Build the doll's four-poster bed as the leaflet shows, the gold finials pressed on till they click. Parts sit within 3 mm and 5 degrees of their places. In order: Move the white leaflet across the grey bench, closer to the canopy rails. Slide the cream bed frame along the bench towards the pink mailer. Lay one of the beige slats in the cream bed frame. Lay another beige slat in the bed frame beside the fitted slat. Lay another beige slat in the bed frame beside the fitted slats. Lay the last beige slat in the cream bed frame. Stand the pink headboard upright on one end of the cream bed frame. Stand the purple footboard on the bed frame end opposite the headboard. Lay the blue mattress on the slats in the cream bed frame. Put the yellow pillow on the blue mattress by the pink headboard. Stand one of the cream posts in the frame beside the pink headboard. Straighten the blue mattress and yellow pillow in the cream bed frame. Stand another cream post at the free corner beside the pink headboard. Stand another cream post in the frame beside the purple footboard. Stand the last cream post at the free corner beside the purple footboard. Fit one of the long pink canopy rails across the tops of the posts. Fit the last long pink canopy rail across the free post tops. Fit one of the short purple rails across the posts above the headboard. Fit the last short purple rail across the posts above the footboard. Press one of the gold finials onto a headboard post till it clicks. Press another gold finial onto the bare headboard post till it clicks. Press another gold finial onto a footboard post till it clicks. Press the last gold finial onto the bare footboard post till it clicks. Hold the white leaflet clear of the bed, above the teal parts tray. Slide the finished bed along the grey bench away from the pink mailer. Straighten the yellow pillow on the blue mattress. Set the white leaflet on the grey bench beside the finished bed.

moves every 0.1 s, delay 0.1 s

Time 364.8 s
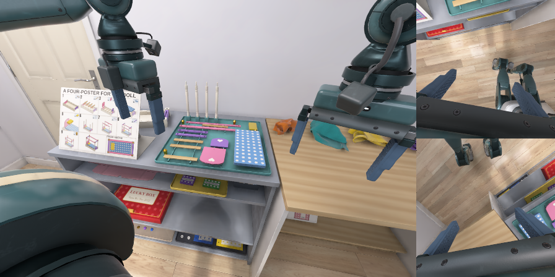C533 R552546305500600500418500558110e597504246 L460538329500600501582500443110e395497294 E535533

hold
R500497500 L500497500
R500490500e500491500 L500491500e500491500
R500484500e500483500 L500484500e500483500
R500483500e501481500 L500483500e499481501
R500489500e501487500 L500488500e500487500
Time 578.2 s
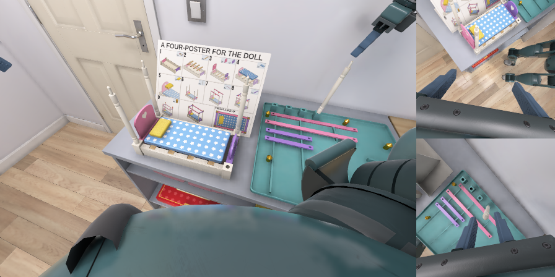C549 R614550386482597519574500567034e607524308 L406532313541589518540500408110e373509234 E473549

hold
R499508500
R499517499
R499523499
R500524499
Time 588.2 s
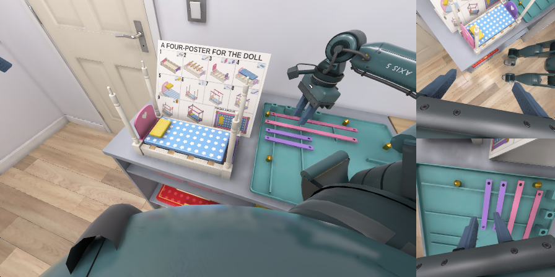C549 R574589351492600497502503600031e618536289 L406533313541589518540500408110e373509234 E473549

R543527525502515496500
R543527524502515496500
R539528523501513496500
R534527521501512497500
R521524514501508498500
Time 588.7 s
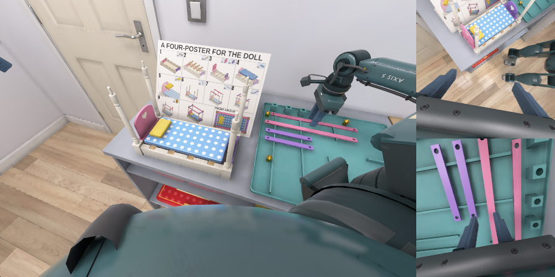C549 R596604363498600500528501596031e617534293 L406533313541589518540500408110e373509234 E473549

R508519506
R501511502501500499500
hold
hold
hold
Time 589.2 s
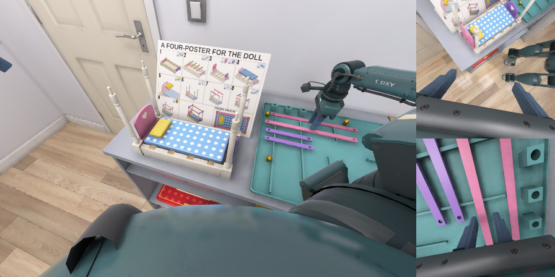C549 R598609365499600501530500595031e616534295 L406533313541589518540500408110e373509234 E473549

R498505498500501500500
R497511496
R497513496
R498511498
R499510499
R500509500
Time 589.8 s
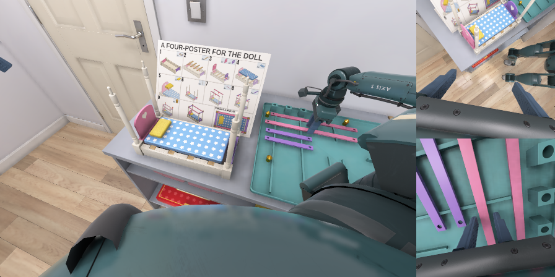C549 R597615364499600501531500595031e615534295 L406533313541589518540500408110e373509234 E473549

R500506500
hold
R500500500
R500499500500500500469
hold
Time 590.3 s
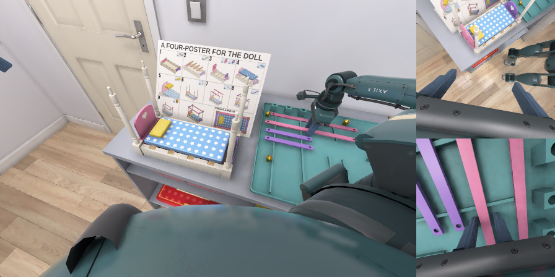C549 R597617363499600500531500595031e615534296 L406533313541589518540500408110e373509234 E473549

hold
hold
hold
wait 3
R500490500
R500478500
